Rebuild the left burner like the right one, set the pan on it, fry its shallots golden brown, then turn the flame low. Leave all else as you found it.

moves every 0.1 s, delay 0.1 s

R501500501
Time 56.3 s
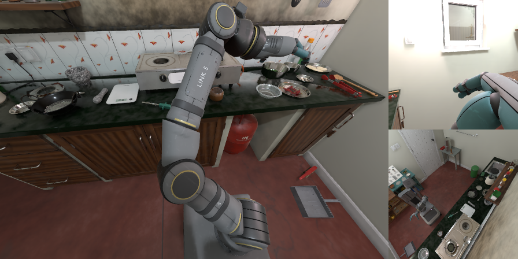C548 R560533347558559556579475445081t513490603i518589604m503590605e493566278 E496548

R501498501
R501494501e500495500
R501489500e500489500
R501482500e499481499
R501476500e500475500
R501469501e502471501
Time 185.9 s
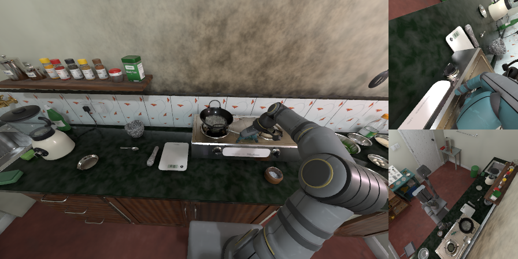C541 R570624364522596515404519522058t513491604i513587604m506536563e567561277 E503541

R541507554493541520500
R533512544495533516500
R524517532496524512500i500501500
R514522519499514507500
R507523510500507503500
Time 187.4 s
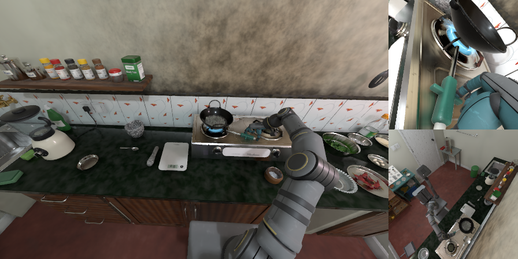C541 R584635383500600500425500567038t513504605i513574606m506536561e579581295 E503541

Rt503538491i505461490m500500497
Rt503538491i504461490
Rm500500497
Rt504537491i499461489
hold
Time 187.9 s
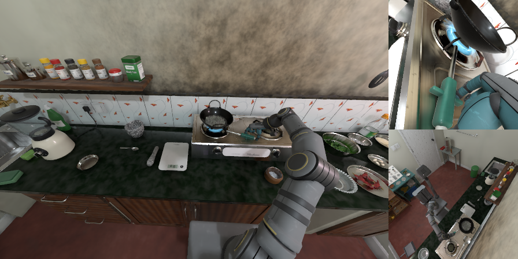C541 R584635383500600500425500567036t512506605i512573606m506537556e579581295 E503541

Rt504538491m500500498
R501499500t504532494i501468493m500500498
R502498499t504528496i499472495
R506495497500498500500t504525497i499476496m500501499
R510491495500497500500t503523498i499478497m500501499
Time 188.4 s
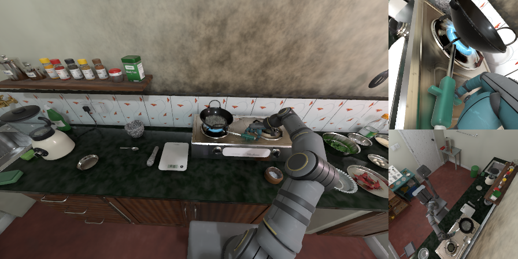C541 R585635383500600500425500567037t513505605i514572606m506537554e579581295 E503541

R518488492t502521498i500480498
R526486488t501520498i500480498
R531485482t501520499i501481499
R531485476t500519499i501482499
R526484467
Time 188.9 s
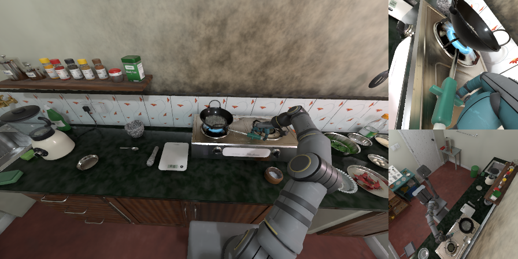C541 R593630378500600500424500565040t514503605i512574606m506538553e581582294 E503541

R518484458t500519499
R511484449
R505484442
R501485439i502482499
R499485440t500519499
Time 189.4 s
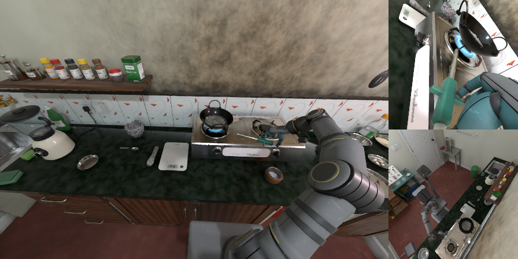C541 R599624361500600501424500565040t514503605i512574606m506538553e582572281 E503541

R498488449
R499491461
R499494476
hold
hold
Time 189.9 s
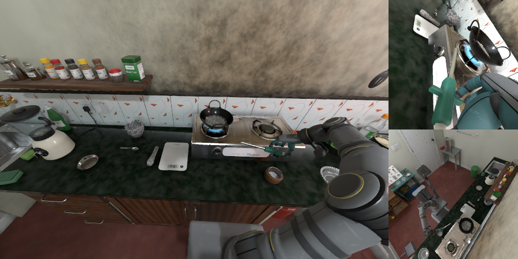C541 R599620344500600501424500565040t513503605i513574606m506538553e575562267 E503541

hold
hold
R493501499499500501500
R484503497498500502500
R467506494496500503500
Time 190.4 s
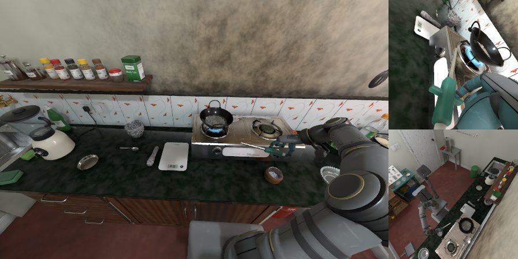C541 R598620343500600500424500565040t513503605i513574606m506538553e574561267 E503541

R452508491495501504500e476486491
R440511489494501505500
R434512488493502506500
R435516487493501506500
R437519488493501506500
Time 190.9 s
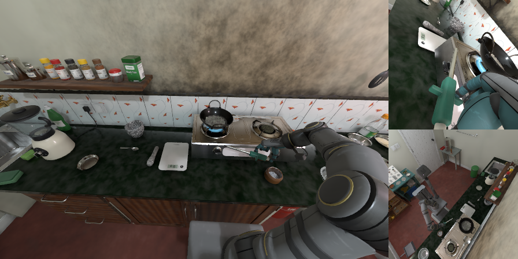C541 R578624339494600493425500566040t513503605i513575606m506538553e564556264 E503541

R442524489494501505500
R447529490495501504500
R453535491496501503500t499518499
R459540491
R465545493498500502500
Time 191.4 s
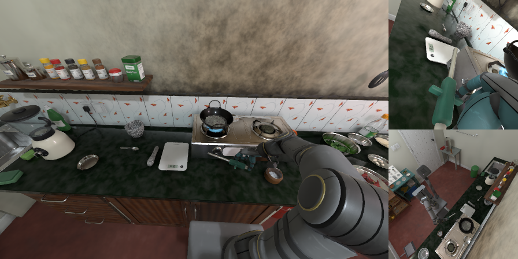C541 R556635334488598486426501567040t513503605i513575606m506538553e554553263 E503541

R469548494
R472551494
R474550495t502518500
R477547495
R481543496
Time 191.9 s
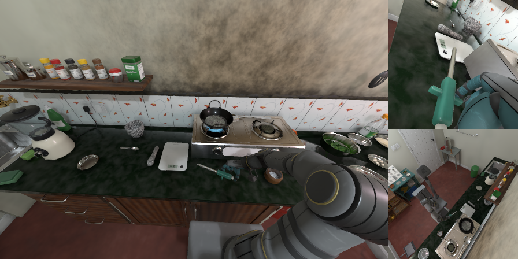C541 R543654332487598484425501567041t512502605i513574606m506538553e560555267 E503541

R486537497
R491531498
R495525500
R498521500
R500516501
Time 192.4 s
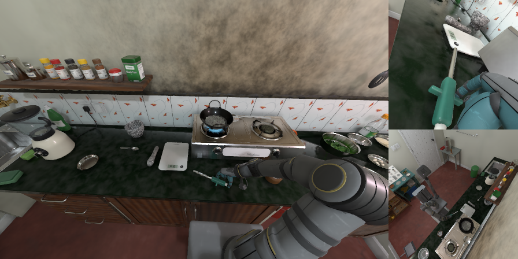C541 R538668331487598484425501567041t512502605i513574606m506538553e571561274 E503541

R501511500
hold
R500502500
hold
hold
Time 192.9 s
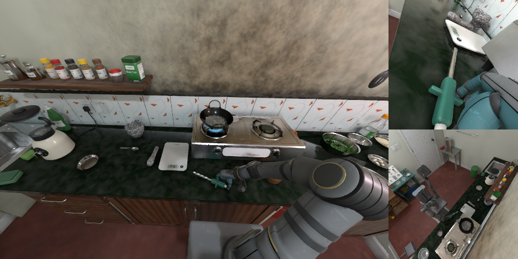C541 R538672331487598484425501567041t512502605i513574606m506538553e575564276 E503541

hold
Rt501510500i500491500
Rt501500500i500499500
Rt500499500i500501500
Rt499500500
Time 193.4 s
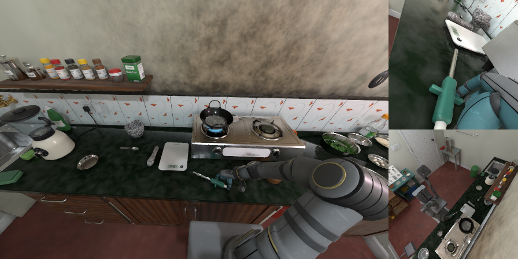C541 R538672331487598484425501567046t513499604i513578605m506538553e575564276 E503541

Rt499501501i500500501
Rt500500501i500500501
Rt501495500i501507499m500499503
Rt501492498i501510497m500499506
Ri500509498m500499506
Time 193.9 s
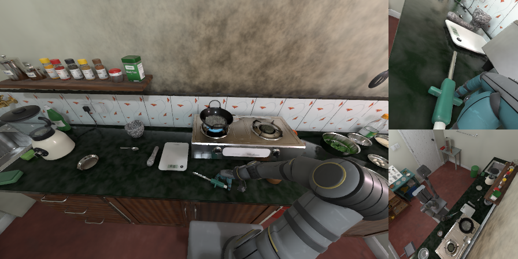C541 R538672331487598484425501567053t513495605i513583605m506537555e575564276 E503541

Rt500496499i500504499m500500505
Rm500500504
hold
hold
R501498501
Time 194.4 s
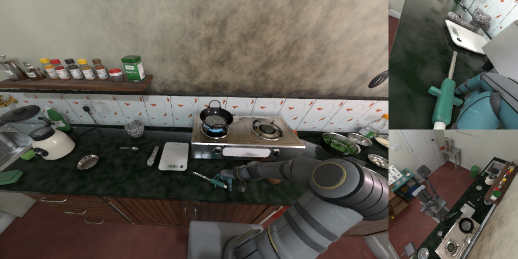C541 R538672331487598484425501567061t513489603i513589604m506536562e575564276 E503541

R501494502
R502488502
R502480502
R502471499
R501462495
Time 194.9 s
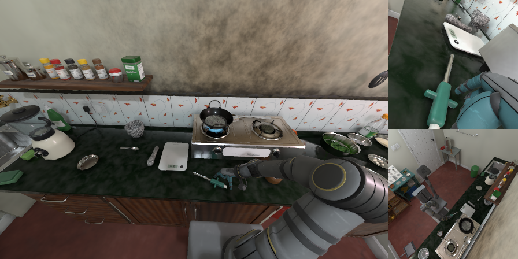C541 R539668331487598484425501567061t513489603i513589604m506536562e572562275 E503541

R499453489
R497448483500500500500
R496448480
R495452480
R496462485
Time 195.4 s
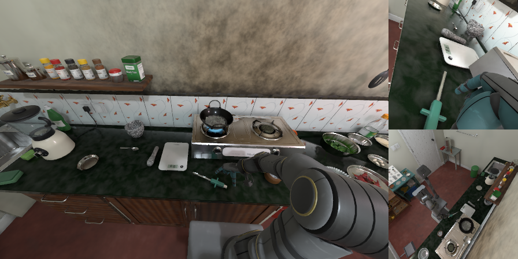C541 R538649326487598485426501567061t513489603i513589604m506536562e550552264 E503541

R497472490e445504491
R499484495e470504496
R500492498e485503499
Re496501499
hold
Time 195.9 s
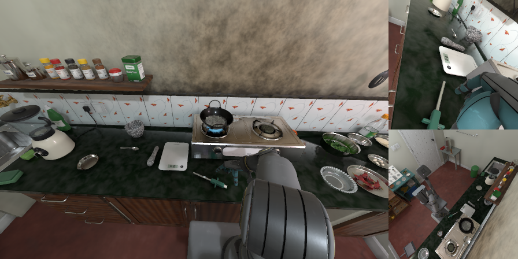C541 R537640322487598485425501567061t513489603i513589604m506536562e529553260 E503541

hold
hold
B498502500
B492509500
B483520500
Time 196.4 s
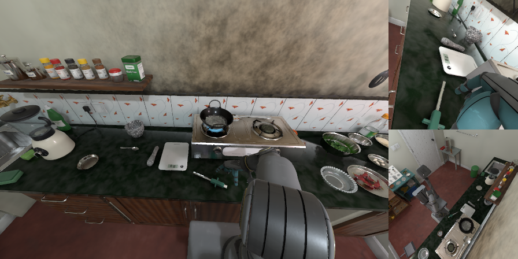C541 R537640322487598484425501567061t513489603i513589604m506536562e528553259 E503541

B474531501
B467540501
B461546501
B458550501
B456552501
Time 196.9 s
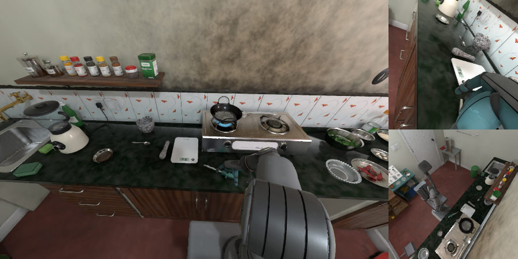C541 R537641321487598484425501566061t513489603i513589604m506536562e531554260 E503541

B457551501
B460547500
B466541500
B472533500
B480523501
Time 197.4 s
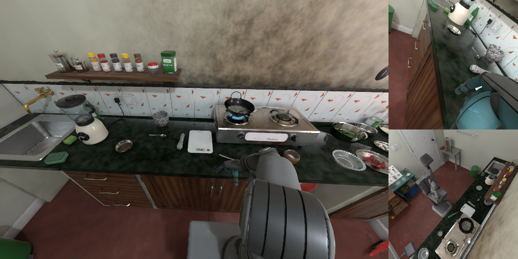C542 R533637324487598485425501566061t513489603i513589604m506536562e527550263 E503541

B490512501
hold
hold
hold
hold
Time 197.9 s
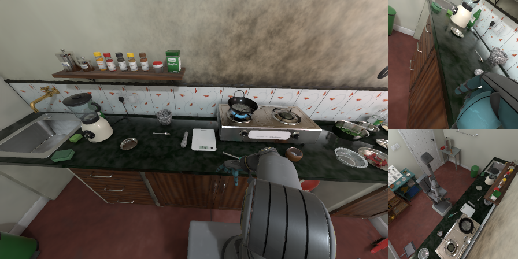C541 R539636325487598485426501567061t513489603i513589604m506536562e530548262 E503541

R501500501
R501498507501504501500
R502495520502511503500
R503489537505521506500
R506481557506533511500
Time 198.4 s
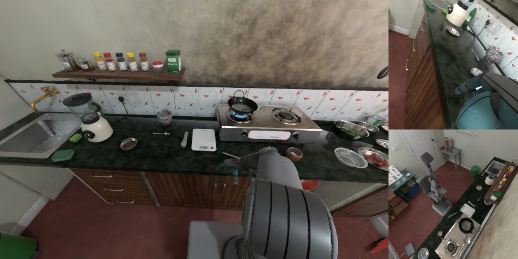C543 R537639326485598487429499571061t513489603i513589604m506536562e529553260 E503541

R511471575508546517500
R519462589507559526500
R530454596506570536500
R545450596503578548500
R560452589501583559500
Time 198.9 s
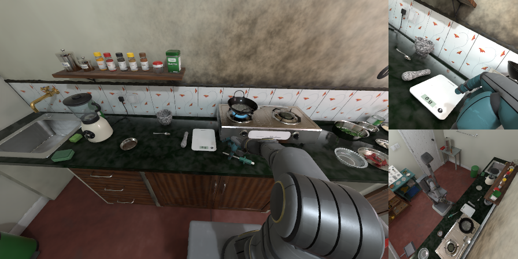C543 R542626358456589515495480598061t513489603i513589604m506536562e540552262 E503541

R573462577497587568500
R580479559493588575500
R580500540489586579500
R571520520486583580500
R557537503483578577500
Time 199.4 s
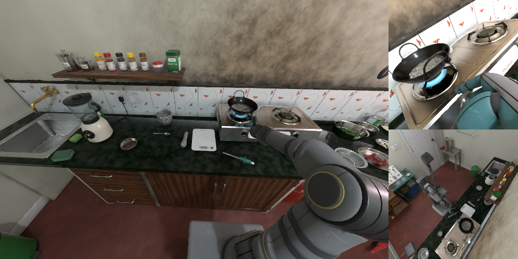C541 R571610388449540576585535539061t513489603i513589604m506536562e562551269 E503541

R537547490480570570500
R518550483478561561500
R504546480478550551500e522518516
R496537481481538539500e519516513
R493526485485526527500
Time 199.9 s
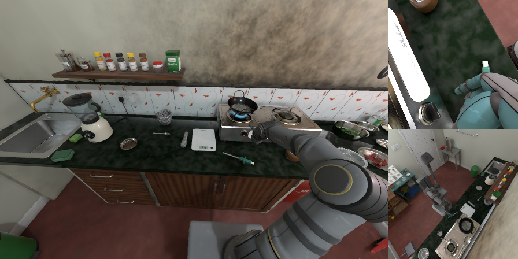C541 R585627385497538593522591464061t513489603i513589604m506536562e573558277 E503541

R494515491491515516500
hold
R499502499
hold
hold
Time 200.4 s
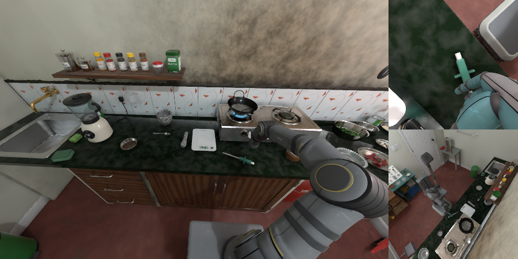C541 R584633381505547588497588453061t513489603i513589604m506536562e577561279 E503541

Rm500500501
Ri501500500m499501510
Ri503500500m498510527
Ri504500500m498535539
Rm499546531
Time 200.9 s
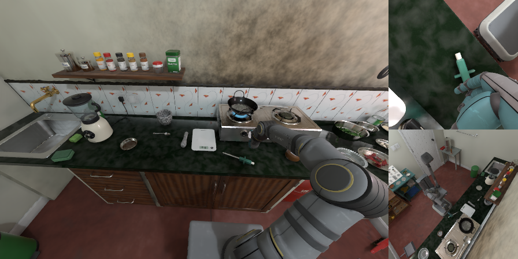C541 R584633381505547588497588453063t513489603i515589604m504540583e577561279 E503541

Rm500537514
Ri501500501m500519502
Rm500511499
hold
hold
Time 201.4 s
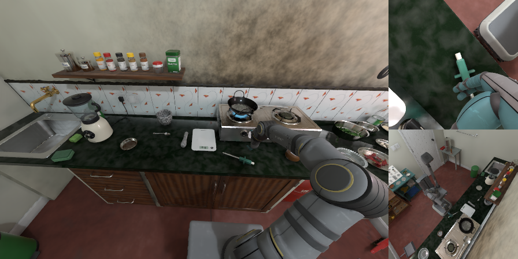C541 R584633381505547588497588453081t513489603i518589604m503587605e577561279 E503541

hold
Ri500501500
hold
hold
hold
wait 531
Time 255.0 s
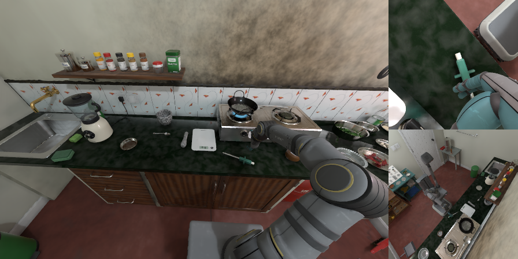C541 R584633381505547588497588453081t513489603i518589604m503589605e577561279 E503541

hold
hold
hold
hold
hold
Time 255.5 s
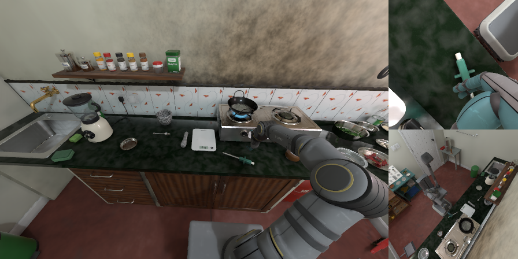C541 R584633381505547588497588453081t513489603i518589604m503589605e577561279 E503541

hold
hold
hold
hold
hold
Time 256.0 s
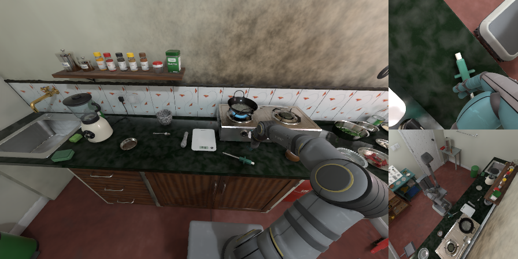C541 R584633381505547588497588453081t513489603i518589604m503589605e577561279 E503541

hold
hold
hold
hold
hold
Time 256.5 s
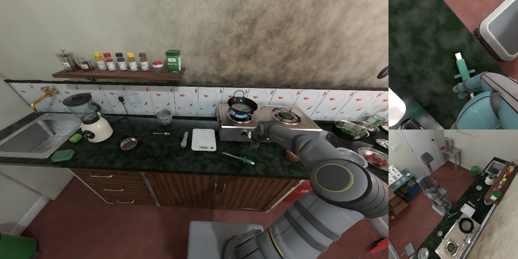C541 R584633381505547588497588453081t513489603i518589604m503589605e577561279 E503541

hold
hold
hold
hold
hold
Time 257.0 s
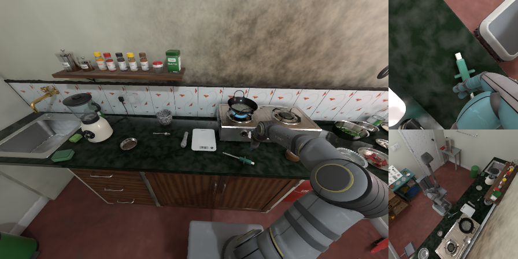C541 R584633381505547588497588453081t513489603i518589604m503589605e577561279 E503541

hold
hold
hold
hold
hold
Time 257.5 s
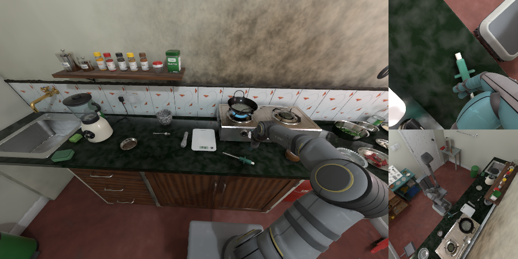C541 R584633381505547588497588453081t513489603i518589604m503589605e577561279 E503541

hold
hold
hold
hold
hold
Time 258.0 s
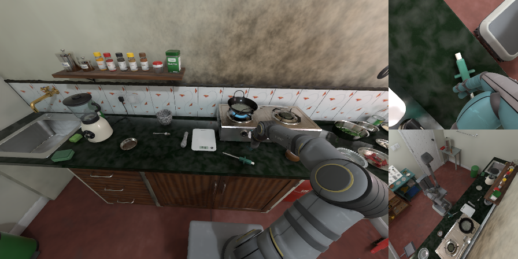C541 R584633381505547588497588453081t513489603i518589604m503589605e577561279 E503541

hold
hold
hold
hold
hold
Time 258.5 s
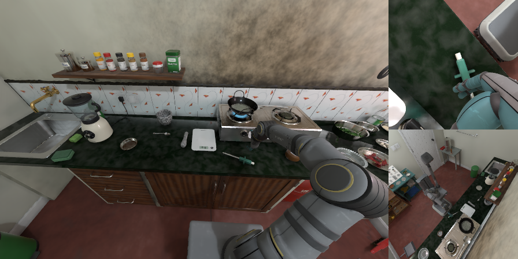C541 R584633381505547588497588453081t513489603i518589604m503589605e577561279 E503541

hold
hold
hold
hold
hold
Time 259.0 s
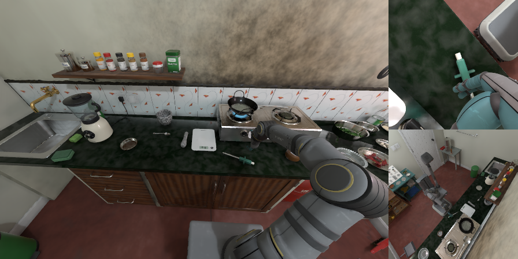C541 R584633381505547588497588453081t513489603i518589604m503589605e577561279 E503541

hold
hold
hold
hold
hold
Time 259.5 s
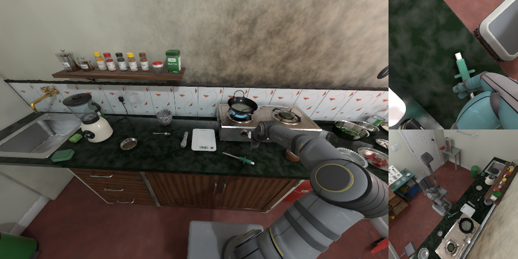C541 R584633381505547588497588453081t513489603i518589604m503589605e577561279 E503541

hold
hold
hold
hold
hold
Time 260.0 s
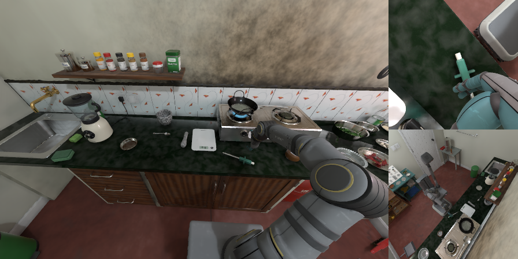C541 R584633381505547588497588453081t513489603i518589604m503589605e577561279 E503541

hold
hold
hold
hold
hold
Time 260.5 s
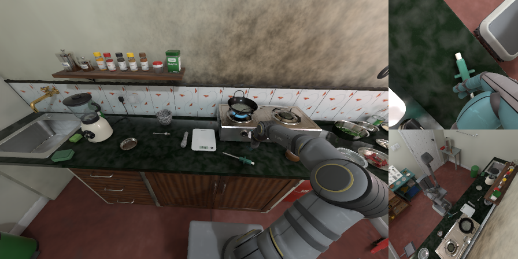C541 R584633381505547588497588453081t513489603i518589604m503589605e577561279 E503541

hold
hold
hold
hold
hold
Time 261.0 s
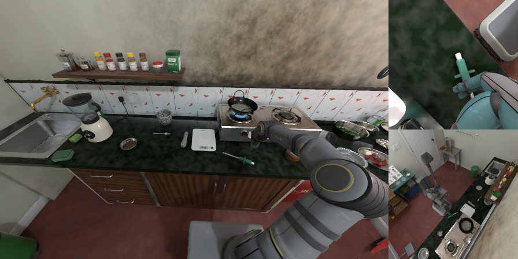C541 R584633381505547588497588453081t513489603i518589604m503589605e577561279 E503541

hold
hold
hold
hold
hold
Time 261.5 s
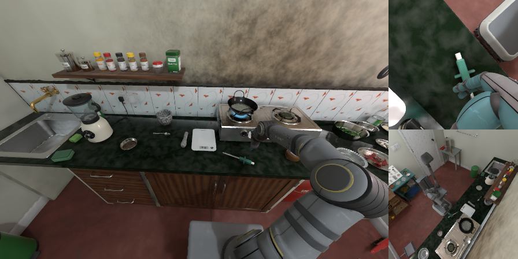C541 R584633381505547588497588453081t513489603i518589604m503589605e577561279 E503541

hold
hold
hold
hold
hold
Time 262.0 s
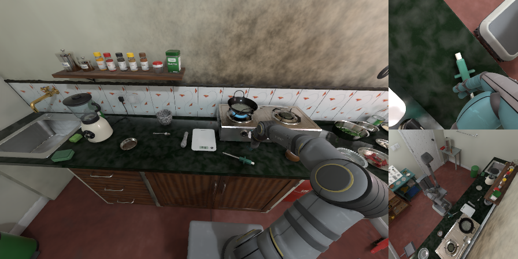C541 R584633381505547588497588453081t513489603i518589604m503589605e577561279 E503541

hold
hold
hold
hold
hold
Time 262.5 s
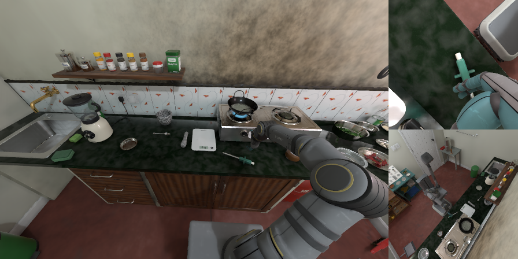C541 R584633381505547588497588453081t513489603i518589604m503589605e577561279 E503541

hold
hold
hold
hold
hold
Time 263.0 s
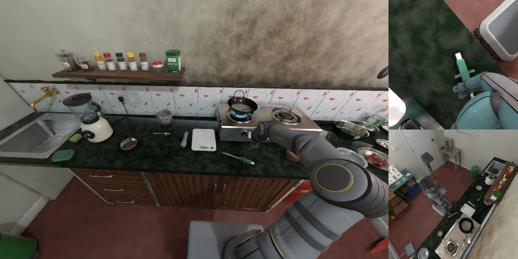C541 R584633381505547588497588453081t513489603i518589604m503589605e577561279 E503541

hold
hold
hold
hold
hold
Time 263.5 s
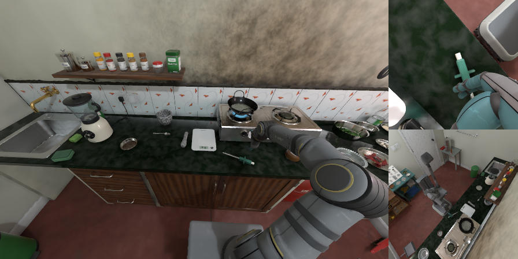C541 R584633381505547588497588453081t513489603i518589604m503589605e577561279 E503541

hold
hold
hold
hold
hold
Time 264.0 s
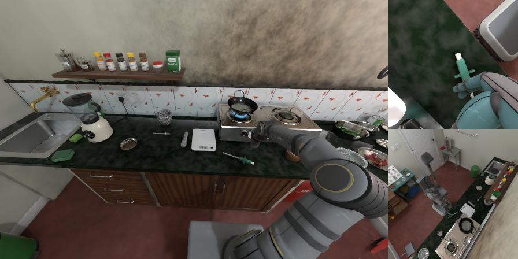C541 R584633381505547588497588453081t513489603i518589604m503589605e577561279 E503541

hold
hold
hold
hold
hold
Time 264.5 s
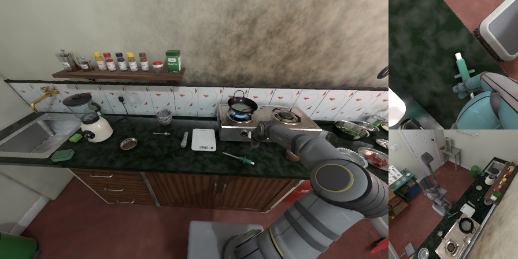C541 R584633381505547588497588453081t513489603i518589604m503589605e577561279 E503541

hold
hold
hold
hold
hold
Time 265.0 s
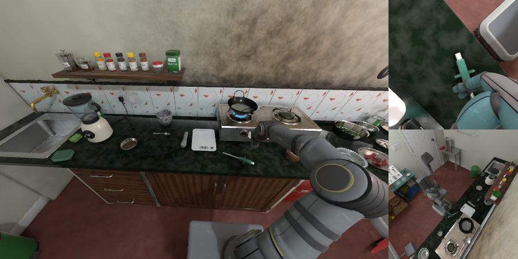C541 R584633381505547588497588453081t513489603i518589604m503589605e577561279 E503541

hold
hold
hold
hold
hold
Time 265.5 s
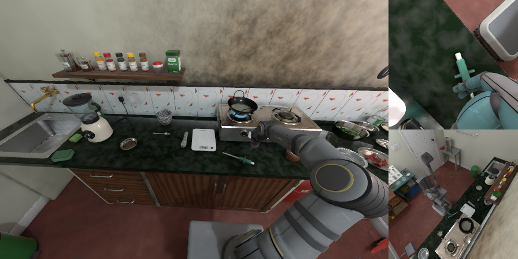C541 R584633381505547588497588453081t513489603i518589604m503589605e577561279 E503541

hold
hold
hold
hold
hold
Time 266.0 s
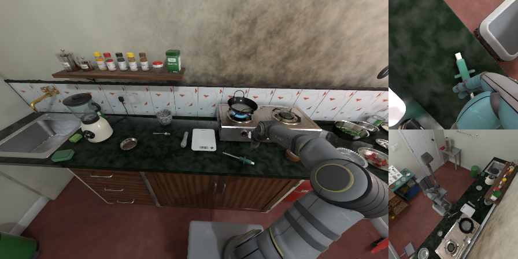C541 R584633381505547588497588453081t513489603i518589604m503589605e577561279 E503541

hold
hold
hold
hold
hold
